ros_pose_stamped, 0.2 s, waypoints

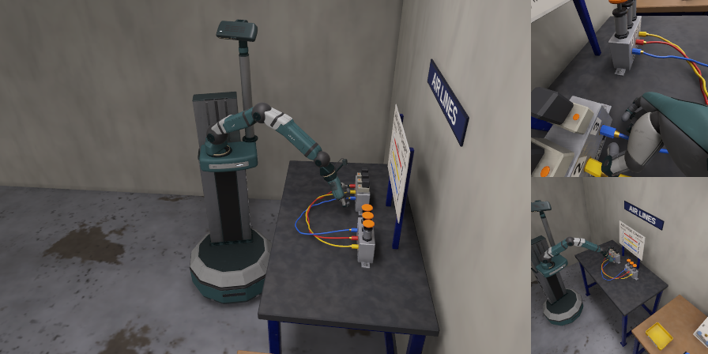R 478 613 56, -24 68 -70, 85 -20 -49, 29, tips 16 16 107, 16 77 108, 6 44 74. Base. Camera 2039 145 1190, -85 4 -53, 8 100 -5
pose: {position: {x: 0.4784, y: 0.6133, z: 0.0556}, orientation: {x: -0.770, y: -0.505, z: -0.091, w: 0.380}}
gripper: {position: 0.0289}
thumb: {thumb_x: 0.0161, thumb_y: 0.0164, thumb_z: 0.1070}
index: {index_x: 0.0160, index_y: 0.0772, index_z: 0.1076}
middle: {middle_x: 0.0062, middle_y: 0.0435, middle_z: 0.0740}
base: {forward: 0.0000, left: 0.0000, turn_left: 0.000}

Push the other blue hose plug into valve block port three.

pose: {position: {x: 0.4772, y: 0.5784, z: 0.0833}, orientation: {x: -0.763, y: -0.516, z: -0.106, w: 0.374}}
gripper: {position: 0.0296}
thumb: {thumb_x: 0.0159, thumb_y: 0.0158, thumb_z: 0.1069}
index: {index_x: 0.0158, index_y: 0.0775, index_z: 0.1076}
middle: {middle_x: 0.0063, middle_y: 0.0435, middle_z: 0.0738}
